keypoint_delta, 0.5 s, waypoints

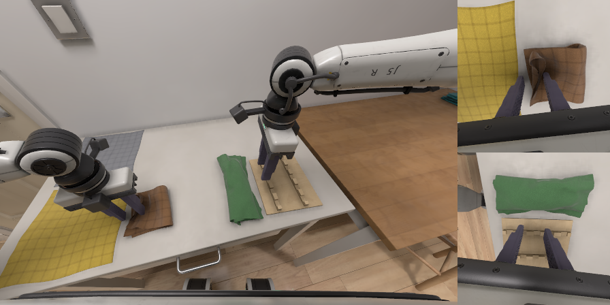R 101 354 257, 1 100 0, -5 0 100, 43. L -278 439 164, 0 100 0, 95 -1 32, 40. Base. Head 0 48. Camera 1260, 0 74 67, 100 0 0

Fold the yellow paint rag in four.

R500500500 L471498491498500500498500500
